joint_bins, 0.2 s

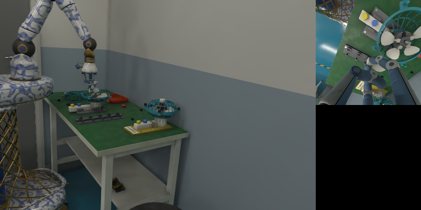R joints 35 20 -13 129 8 32 -34, 300 -252 177, 0 0 -100, 94 -33 0, 20, tips 0 27 102, 12 5 146, -12 5 146. Torso joints 570. Base. Camera -667 -1376 509, 81 53 -27, 57 -82 9

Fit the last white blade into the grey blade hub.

134 125 147 123 114 135 71 9 128 128 128 128 128 128 128 128 128 128 128 128 128
